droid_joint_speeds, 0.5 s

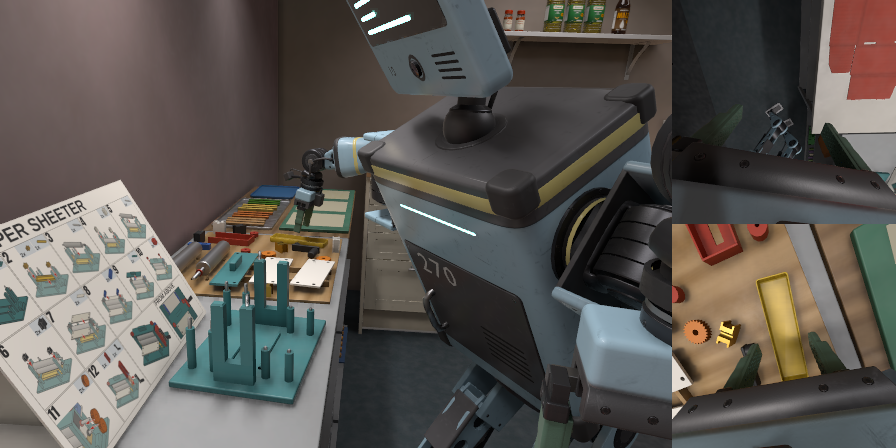R joints 115 138 -97 91 -86 68 -4, 55 -768 67, 15 -14 -98, -69 -73 0, 66. L joints 150 89 -93 127 -72 112 -93, 329 418 239, 0 0 -100, 70 -71 0, 110. Torso joints 377. Base. Camera 593 519 471, -44 -86 -27, -90 44 3

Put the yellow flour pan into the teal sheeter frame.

[0.09, -0.04, -0.16, -0.05, -0.06, -0.09, 0.00, 0.40, 0.00, 0.00, 0.00, 0.00, 0.00, 0.00, 0.00, 0.00, 0.000, 0.000, 0.000, 0.000]
